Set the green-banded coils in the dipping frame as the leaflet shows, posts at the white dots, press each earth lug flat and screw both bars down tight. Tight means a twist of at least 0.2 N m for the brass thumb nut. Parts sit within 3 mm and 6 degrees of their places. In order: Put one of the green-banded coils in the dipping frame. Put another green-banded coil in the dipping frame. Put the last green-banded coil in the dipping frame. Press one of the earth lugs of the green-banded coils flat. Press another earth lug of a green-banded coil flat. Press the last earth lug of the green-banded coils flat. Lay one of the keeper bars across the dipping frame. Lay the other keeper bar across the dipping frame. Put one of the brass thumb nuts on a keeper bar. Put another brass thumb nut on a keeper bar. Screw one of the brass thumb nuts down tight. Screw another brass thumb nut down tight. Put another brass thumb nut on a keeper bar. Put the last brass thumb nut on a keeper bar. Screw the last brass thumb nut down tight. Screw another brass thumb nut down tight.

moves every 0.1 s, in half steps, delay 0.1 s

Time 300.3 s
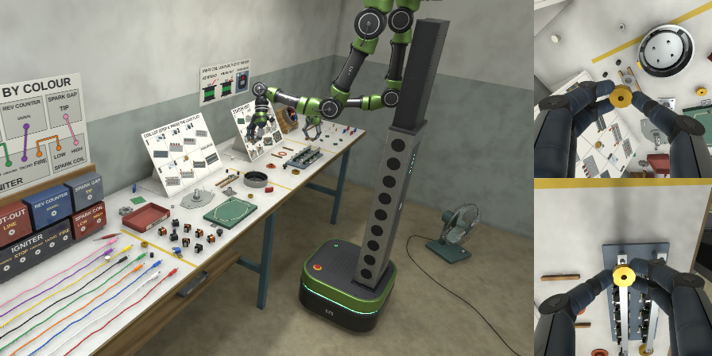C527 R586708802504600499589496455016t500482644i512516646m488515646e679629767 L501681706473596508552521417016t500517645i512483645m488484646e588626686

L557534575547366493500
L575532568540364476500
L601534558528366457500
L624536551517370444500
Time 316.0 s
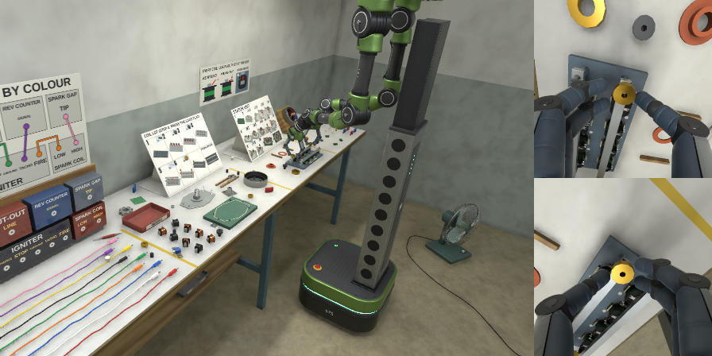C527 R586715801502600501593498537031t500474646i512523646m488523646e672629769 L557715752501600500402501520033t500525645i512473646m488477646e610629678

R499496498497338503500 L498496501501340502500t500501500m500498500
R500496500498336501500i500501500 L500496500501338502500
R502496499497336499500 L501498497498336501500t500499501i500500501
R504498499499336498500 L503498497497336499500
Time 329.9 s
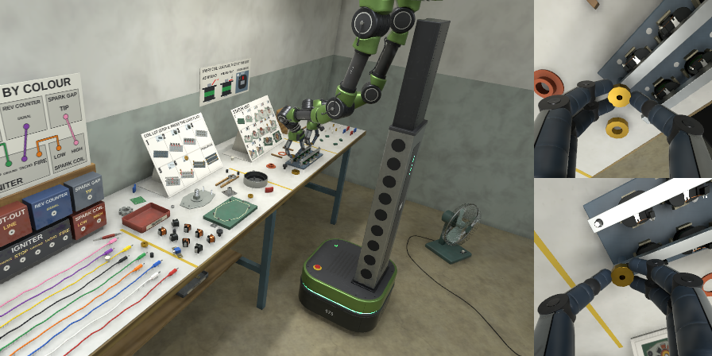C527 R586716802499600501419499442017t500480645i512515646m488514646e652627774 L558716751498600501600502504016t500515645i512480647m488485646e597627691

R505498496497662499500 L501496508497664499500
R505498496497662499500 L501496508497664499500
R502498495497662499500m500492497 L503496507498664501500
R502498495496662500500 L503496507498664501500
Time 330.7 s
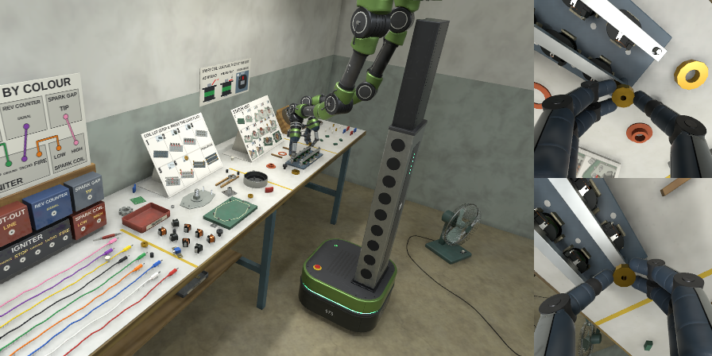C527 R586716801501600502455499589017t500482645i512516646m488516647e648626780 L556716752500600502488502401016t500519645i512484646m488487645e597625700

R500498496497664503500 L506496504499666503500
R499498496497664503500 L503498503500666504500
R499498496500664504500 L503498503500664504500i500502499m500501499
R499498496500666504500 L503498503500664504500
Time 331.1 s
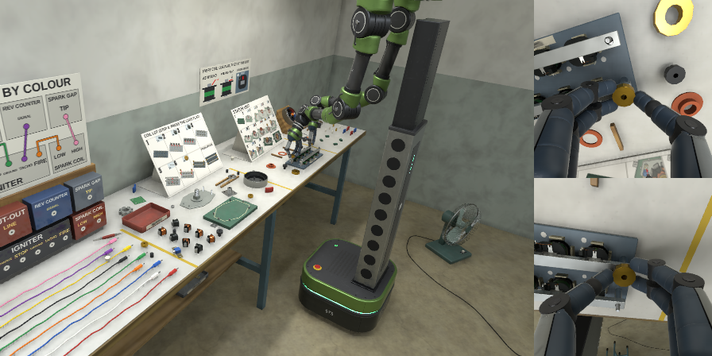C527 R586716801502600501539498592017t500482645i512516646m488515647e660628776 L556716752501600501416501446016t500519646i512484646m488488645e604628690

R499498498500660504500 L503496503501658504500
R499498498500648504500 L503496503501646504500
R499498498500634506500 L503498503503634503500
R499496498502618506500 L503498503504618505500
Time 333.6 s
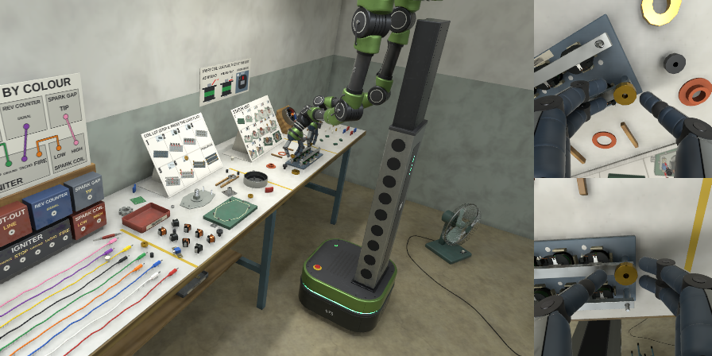C527 R586715801499600501529500596035t500473645i512526646m488525647e660629776 L557715752499600502423501436036t500527645i512474647m488475646e605628690

R504496499499348498500 L505498496499348498500
R504498499499348498500 L505496496499348496500
R504498499499348498500 L505496496499348496500
R504498500501348497500 L504496499500348496500
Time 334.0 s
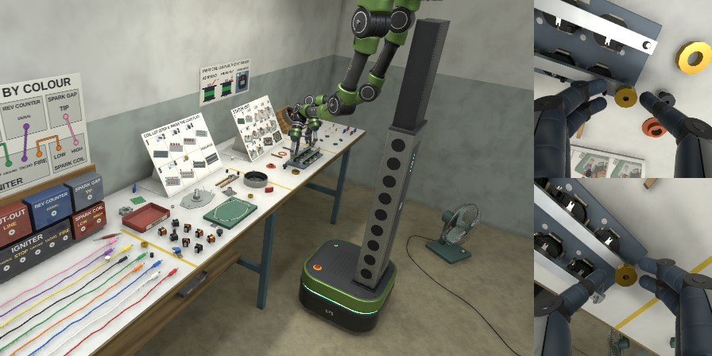C527 R586715801499600500459499591035t500473645i512526646m488525647e652627780 L557715752498600502483501401036t500527645i512474647m488475646e600626697

R504496500501348497500 L504498499500348496500
R503496501501348497500 L504498499500348496500
R502496499501348497500 L504498499500348496500
R502498499501348497500 L504498499500348496500
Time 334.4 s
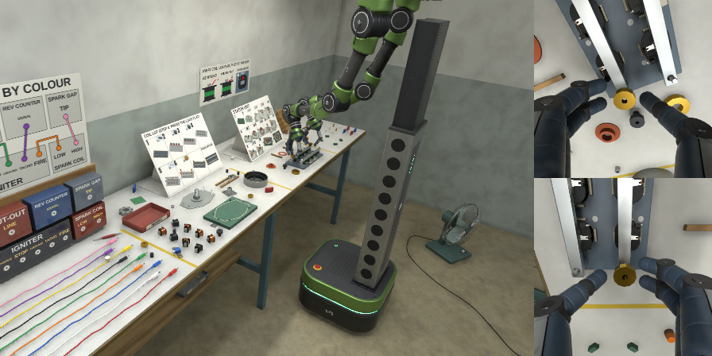C527 R586715801499600500405499533035t500473645i512526646m488525647e646626780 L557715752498600501560502420036t500527645i512474647m488475646e594624701

R502498499501348497500 L504498499501348497500
R502498499502348499500 L504498499501348497500
R502498499502348499500 L502498499501348497500
R503498501502348499500 L503498501503346497500
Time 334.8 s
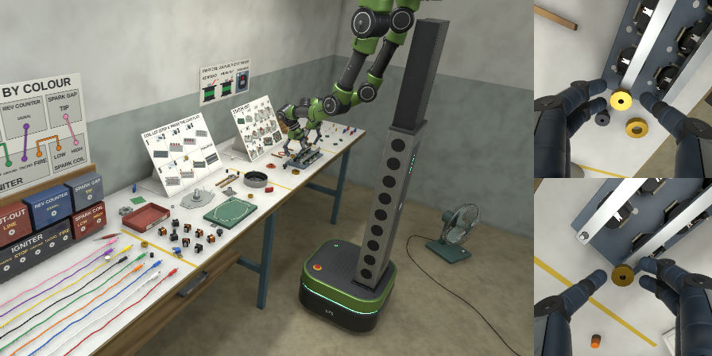C527 R586715801499600499411499454035t500473645i512526646m488525647e648626776 L557715753498600500599502489036t500527645i512474647m488475646e594626696

R503498501502348499500 L503498501503346497500
R503498501502348499500 L503498501504348499500
R502498499503348501500 L502498499502348499500
R500498500503348501500 L500498500502348499500
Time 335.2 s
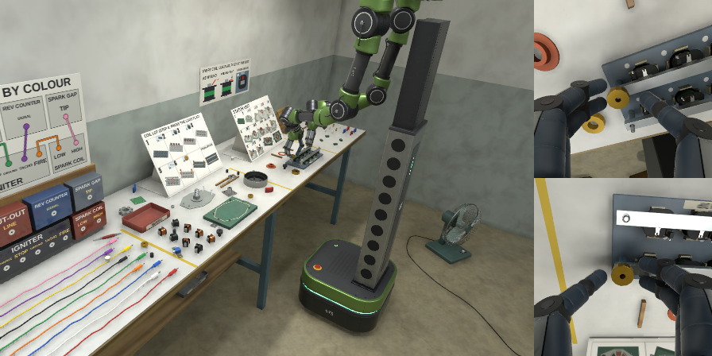C527 R586715802501600499483499402035t500473645i512526646m488525647e662629772 L557715753500600500569501572036t500527645i512474647m488475646e604629684

R499498498501352504500 L500498500503352501500
R499498498501356504500 L500498500503356501500
R499500498500368504500 L499498498503368503500
R499500498500382504500 L498498501503382503500
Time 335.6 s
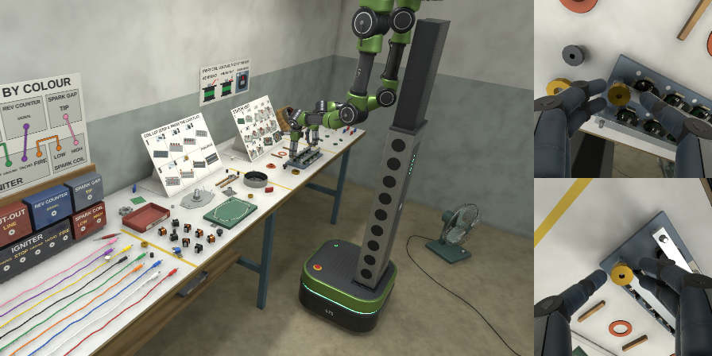C527 R586715801502600499550498413035t500473645i512526646m488525647e672629770 L557715753501600499507501600036t500527645i512474647m488475646e610629678

R498500501500394504500 L498500501503394503500
R499498503501418504500 L499500503503418503500
R497498503502448506500 L500500504503448503500
L501498504
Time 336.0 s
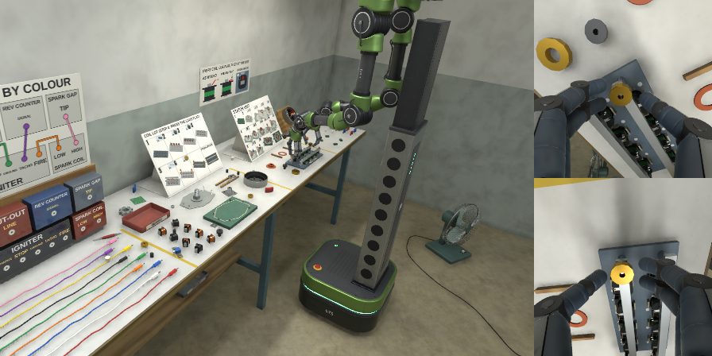C527 R586716801501600500588499452035t500473645i512526646m488525647e677629768 L557715753500600500454500589036t500527645i512474647m488475646e614629673

hold
hold
hold
Rt500501500m500499500 Li500501500
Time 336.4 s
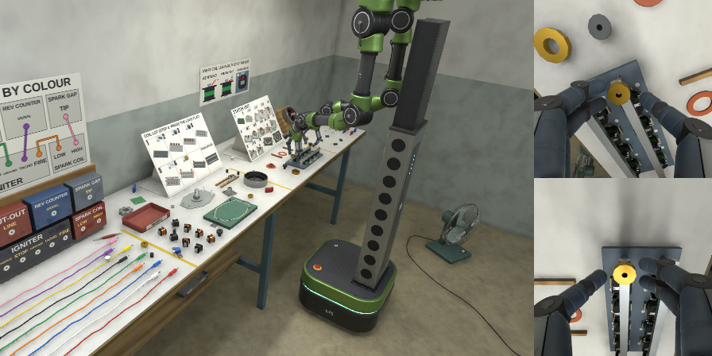C527 R585716801500600500591500458035t500473645i512526646m488525647e678629768 L557715753499600500448499585036t500527645i512474647m488475646e614629673

Rt500505500i500495500m500495500 Lt500496500i500505500m500504500
R502500499500502500500 L501500497500502500500i500505500
Rt500505500m500495500 Lt500496500i500505500m500504500
Rt500505500i500495500m500495500 Lt500496500i500501499m500504500
R501498497500502500500t500505500i500495500m500495500 L502498499500502500500t500496500m500504500
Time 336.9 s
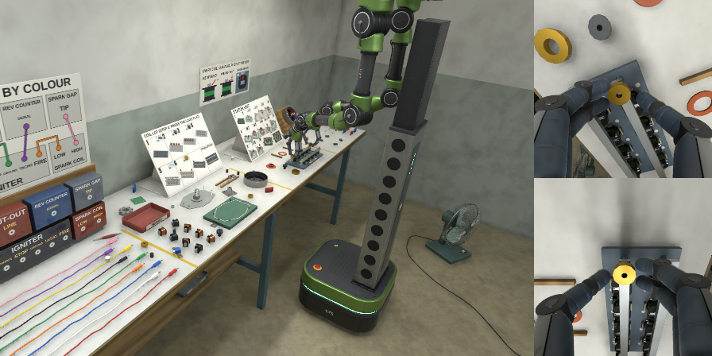C527 R585716801500600500590500457025t500479645i512521646m488520647e678629768 L557715753499600500449499586028t500523645i512478647m488478646e614629672

R502498499500506500500t500505500i500495500m500495500 L502498499500506500500t500496500m500504500
R502498499500526500500t500499500i500501500m500495500 L502498499500526500500t500496500m500504500
R502500499499552498500t500499500i500501500m500498500 L502498499500552500500t500496500i500499500m500504500
R502500499499580498500t500505498i500497499m500498499 L502500499500580500500t500496500m500505500
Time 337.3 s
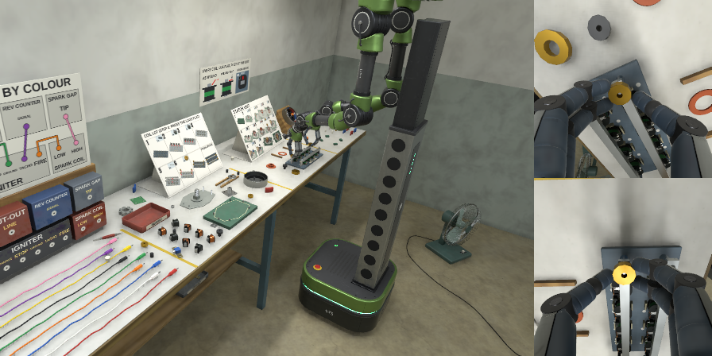C527 R585716801500600500589500454019t500481646i512518647m488516647e678629768 L557715753500600500452500588022t500519645i512478646m488482646e614629673

R502500499500600500500t500509497i500494498m500497498 L503500501500600500500t500496500m500499500
R503498501502618499500t500506498i500496499m500498499 L503500501502618499500t500499499i500501500m500501499
R504498500503636501500t500507498i500497499 L501498502503634501500t500496498i500504500m500503499
R504498500502650499500t500508498i500496499m500498499 L501498502503648501500t500493497i500506499m500506498
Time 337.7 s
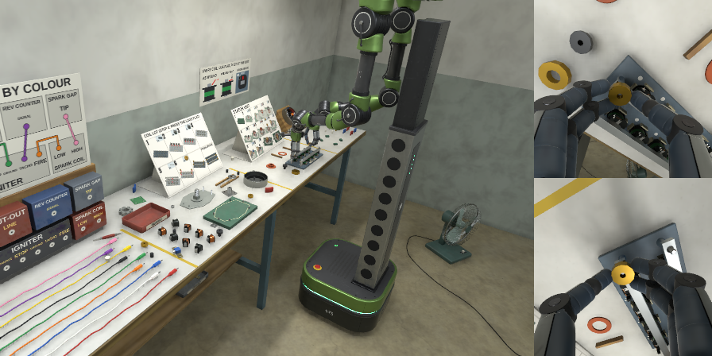C527 R585716801501600498559498419018t500481646i512517646m488514646e674629769 L557716753500600499496501600019t500516645i512477646m488484646e612629675

R504498500504658499500t500509497m500497499 L501496502503658501500m500506498
R506498500503662497500t500510497i500495499 L499496503502662499500
R506498498501662497500t500511497m500496499 L499496503501664497500t500495498
R507498497501662497500 L497496503499664498500
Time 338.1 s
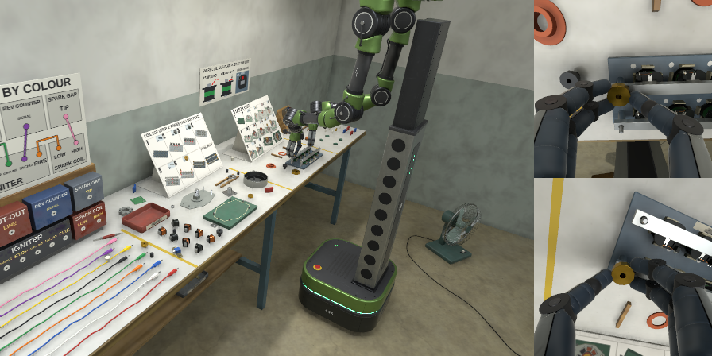C527 R586716802499600499482499402018t500481646i512517646m488514646e662629772 L558716752498600500570501572016t500515644i512478646m488484646e604629683

R507500495499662496500i500495498 L498496505499664498500
R506500493499664496500t500511496 L498496505497664499500
R504498494497664497500 L498496507497664499500
R503498492497662497500 L500494506498664501500
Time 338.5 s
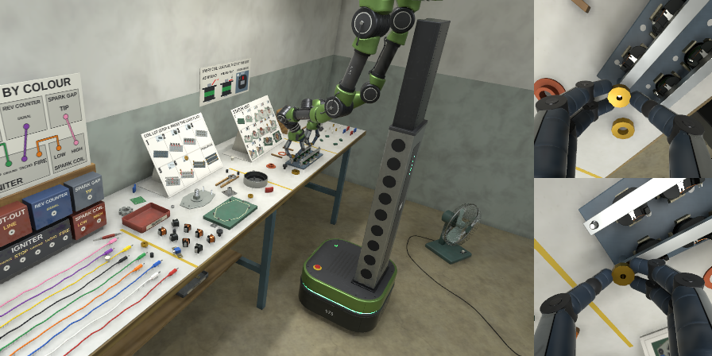C527 R586716802498600501413499451017t500481646i512516646m488514646e650627775 L557716751499600501600502493017t500515644i512480646m488484646e595626694

R502498495496662500500 L501494508498664501500
R502498493496662500500i500496499m500494498 L503496507498664501500
R502498493496664500500 L503496507496664501500
R502498493496664501500 L503496507496664501500
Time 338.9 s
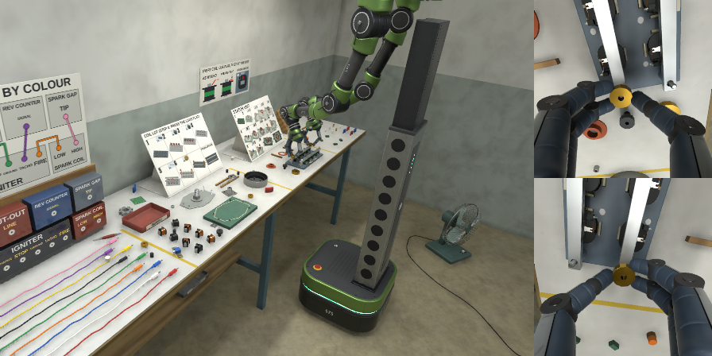C527 R586716802499600502406499534017t500482645i512516646m488515646e645625779 L557716751499600502559502419017t500517645i512481646m488485646e594625701

R500498494494664502500 L505496507497664503500
R498498494495664504500 L505496507497664503500
R498498494497662503500 L504496505499664503500
R499498496497662503500t500508497i500494498m500492497 L504496505499664503500
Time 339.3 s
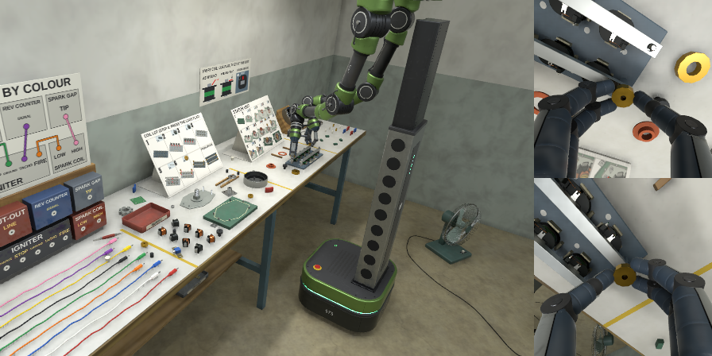C527 R586716801500600502466499594017t500483645i512517646m488516646e651627780 L556716752500600502477502403017t500519645i512483645m488487645e599626698

R499498496497664503500 L503498503500664504500t500489497m500502500
R499498498497664503500 L503498503500664504500
R499498498499664503500 L503498503500666504500
R499498498499658503500 L503498503501660504500
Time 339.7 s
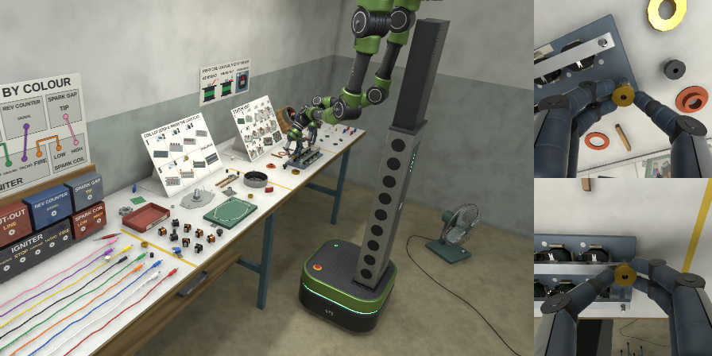C527 R586716801501600501550498587016t500483645i512517646m488516646e663629774 L556716752501600501411501454017t500519645i512483645m488487646e606628687

R500498500500646504500 L503496503502646506500
R500498500501632504500 L503498501504632505500i500502499m500501499
R500498500501616504500 L503496501504618505500
R499498498501602504500 L503496501504604505500i500504499
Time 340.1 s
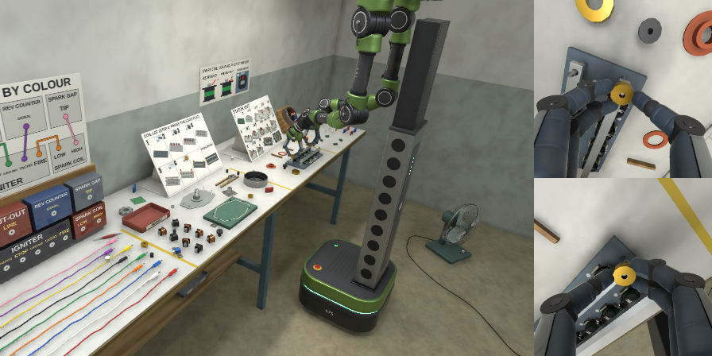C527 R586716801502600500597498524017t500482645i512516646m488516646e673629768 L557716753501600499406501533016t500518645i512481646m488489646e611629676

R499498498502578506500 L502496499504580505500t500491497i500507498
R499498498502548506500 Lm500501500
L499498498503524503500
hold
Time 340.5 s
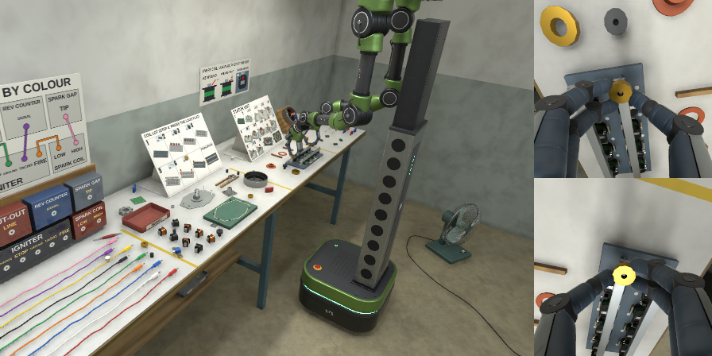C527 R586716801500600499597500476016t500482645i512516646m488515646e678629767 L557716753500600500432499573015t500516645i512479646m488489645e614629672

Li500510497
hold
hold
Rt500504499i500497499m500496499 L499498498500500500500t500496499i500505499
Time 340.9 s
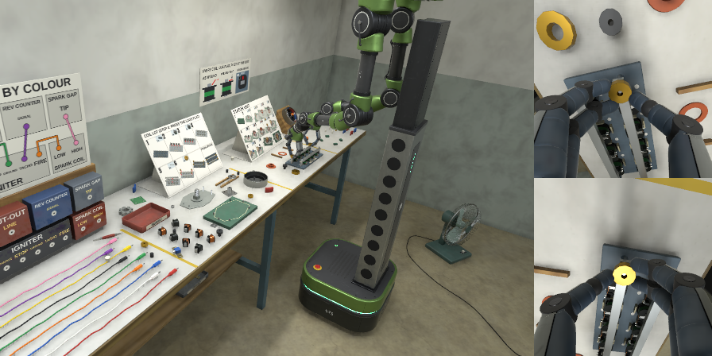C527 R585716801499600500597501474016t500482645i512516646m488516646e678629767 L557716753499600501434499575015t500515645i512479646m488489645e614629672

R501496497501494497500t500499500i500499500m500499500 L499498498500494500500t500501500i500500501m500501500
R501496497501470497500t500498500i500501500m500501500 L500498496499470498500t500502500i500499500m500498500
R501496497501440497500t500497500i500503500m500503500 L500498496499440498500t500503500i500498500m500497500
R501496497500414500500t500497500i500504500m500504500 L500498496500414500500t500503500i500496499m500495500
R501498497501394502500t500494500i500507500m500508500 L499496496500392500500t500508500i500492500m500488501
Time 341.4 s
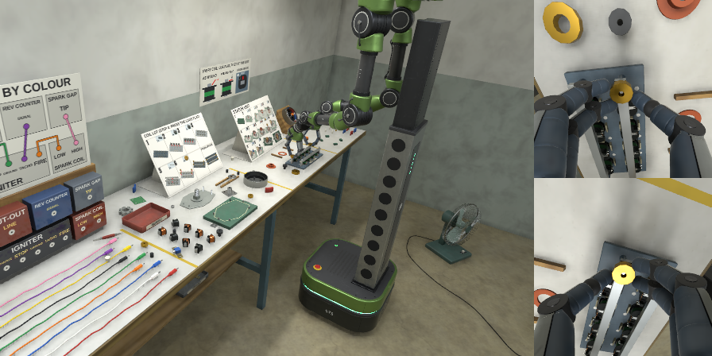C527 R586716801501600500600499491022t500479645i512519646m488518646e677629767 L557715753501600500422500562020t500519645i512477647m488487645e613629673

R499498498499378503500m500507500 L497496499501378502500t500509500i500495500
R499496498499368503500 L498496501501368502500t500508500i500499500m500492501
R497496499499362503500 L498496501501362502500t500503500i500503500
R499496498499358503500t500499500i500501500 L498496501501360502500m500498500
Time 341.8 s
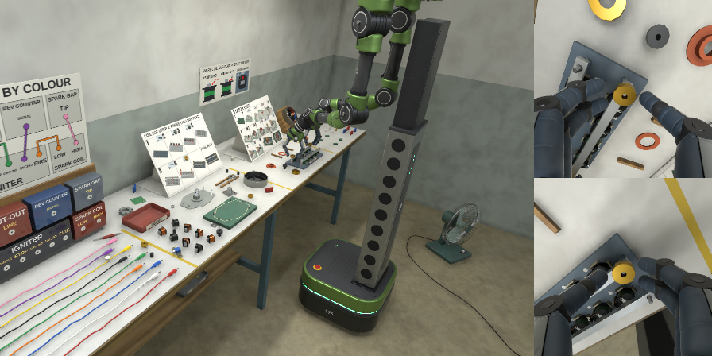C527 R586716801501600501585499552034t500474645i512525647m488525646e672629769 L557715752501600501400501504037t500528646i512472646m488476647e610629678

R499498498498358501500m500501500 L500496500499358503500t500499500i500502500
R501498497497358499500 L501498497498358501500
R504498499497358499500 L503498497499358498500t500499500
R504498499499358498500 L503498497499358498500
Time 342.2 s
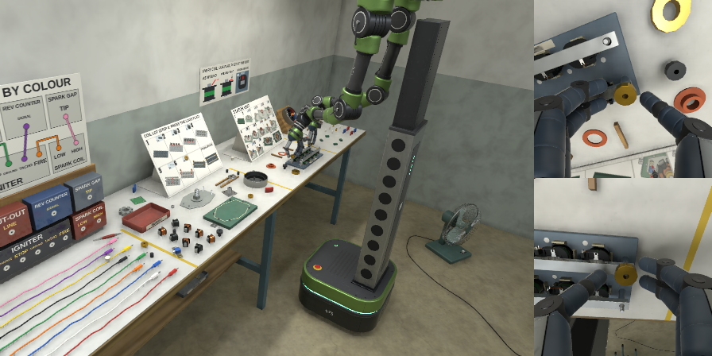C527 R586716801499600501517499599035t500473645i512526647m488526646e659628777 L557715752499600502432501427036t500527646i512474646m488475646e604628692

R506498498499358498500 L504498499499358498500
R504498499499358498500 L504498499499358496500
R504500499500366496500 L504500499499368496500
R504500499500404496500 L503500497499404496500
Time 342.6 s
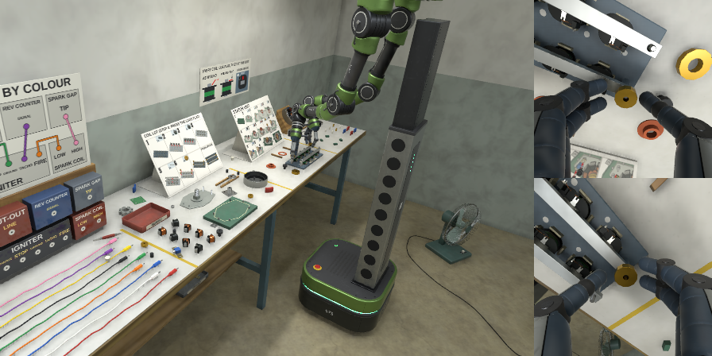C527 R586716801498600500452499588035t500473645i512526647m488526646e651627780 L557715752498600502491501400036t500527645i512474646m488474646e599626699

hold
R504498499499478498500
hold
hold
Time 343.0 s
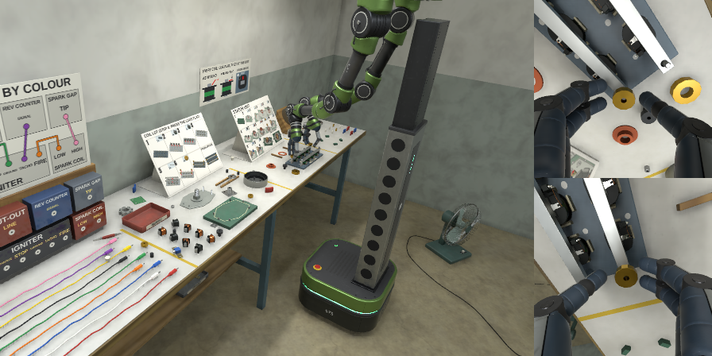C527 R586716801500600500427500568035t500473645i512526647m488526646e646626781 L557716752499600500523501403036t500527645i512474646m488474646e595625702

hold
Rt500505500i500495500m500495500 Lt500495500i500505500m500505500
hold
R501498497500502500500t500505500i500495500 Lt500495500i500505500m500505500
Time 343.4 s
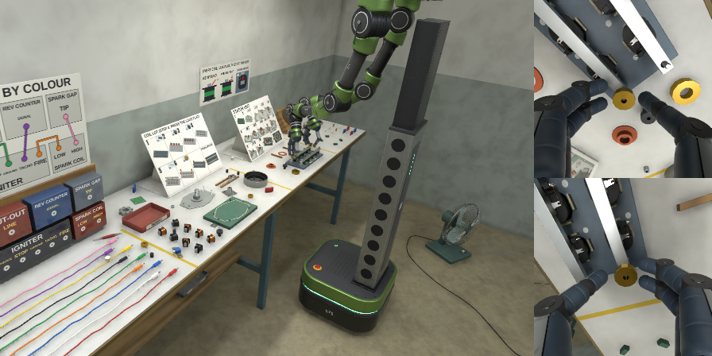C527 R586716801500600500426500568031t500476645i512523647m488524646e646626781 L557716752500600500523501403031t500525646i512476646m488477646e595624702

Rt500505500i500495500m500495500 L502498499500502500500t500495500i500505500m500505500
Rt500505500i500495500m500495500 Lt500495500i500505500m500505500
R502500499502506499500t500505500i500495500m500495500 L502498499500506500500t500501500i500505500m500505500
R502500499500524500500t500505500i500498500m500501500 L500498500501522502500i500505500m500505500
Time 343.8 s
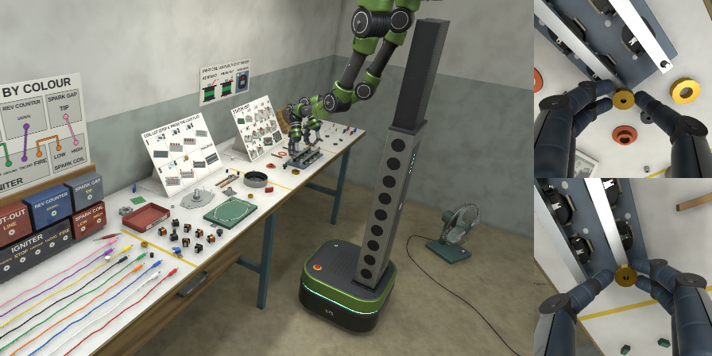C527 R586716801500600500427500568020t500482645i512518647m488520647e646626781 L557716752500600500523500403022t500521646i512482646m488482647e595624702

R501500497500546500500t500501500m500498500 L500498500501546502500i500505500m500502500
R501500497500580500500t500503499i500497499m500495499 L499500498501580502500i500505500m500499500
R499500498500608500500t500506497i500494498m500492497 L501498497500608500500t500499500i500505500
R501500497500628500500t500508497i500494498m500491497 L500498500498628501500i500505500
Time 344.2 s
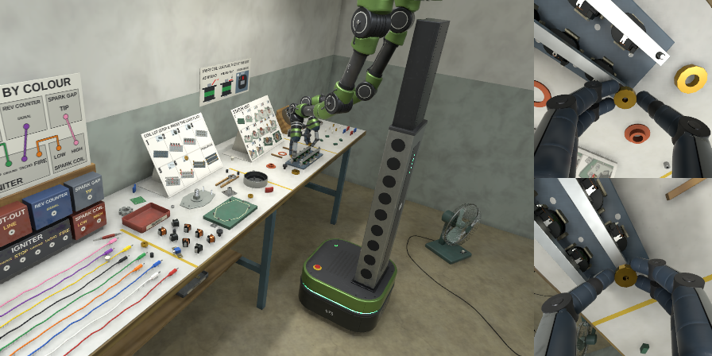C527 R586716801500600500454500589017t500483645i512516646m488519647e649626781 L557716752500600501489501401021t500524646i512488647m488484647e598626700

R502498499500636500500 L500498500499636503500t500497499i500501499m500502499
R502498499500640500500 L499498498499640503500t500493498i500504498m500505499
R504498499500642500500t500507497 L499498498499640503500t500490497i500507497m500507498
R503498497498642501500 L502498499499640503500i500508497m500506498
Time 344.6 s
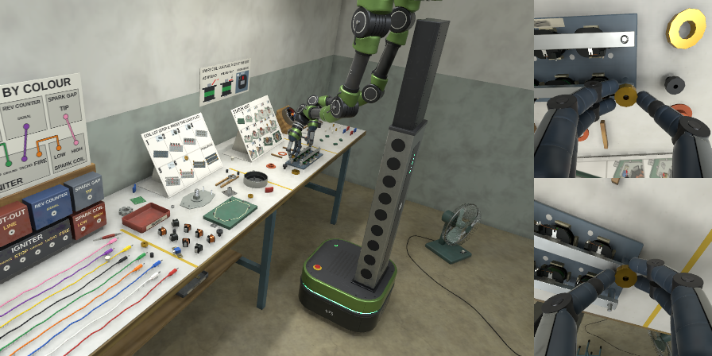C527 R585716801501600501525499597016t500483645i512515646m488519647e659628777 L557716752501600501425501434018t500522645i512487647m488487646e604628691

R503498497499642503500 L500498500500640504500t500491497i500510496m500505498
R503498497499642503500 L502498499501642504500t500492498m500503499
R504498499501642502500 L502498499501640504500i500513495
R505498496501634502500 L501498497501632502500
